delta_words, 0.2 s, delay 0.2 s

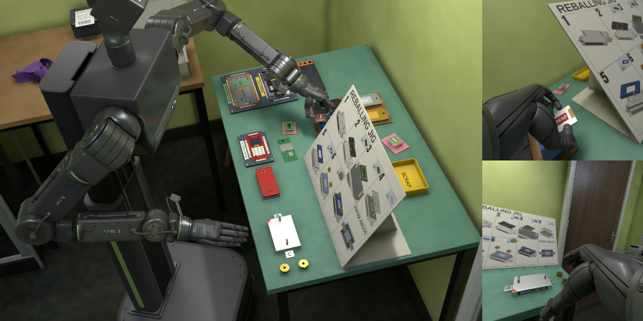R -161 1292 958, 62 69 37, 76 -43 -48, 81, tips 13 -10 103, 18 89 104, 3 90 105, -11 90 102, -24 88 86. L 116 1323 1391, 12 90 -43, -97 19 12, 18, tips 14 -18 91, 14 -60 92, 5 -38 53, -9 -35 47, -18 -35 43. Base. Camera 1404, -8 73 68, 99 10 0

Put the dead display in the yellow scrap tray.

R right 2 away 1 tipaway 0 L right 2 down 2 away 1 tipaway 0 close 15t501492498i501508497m500500500r500500500l500500500 B572590437
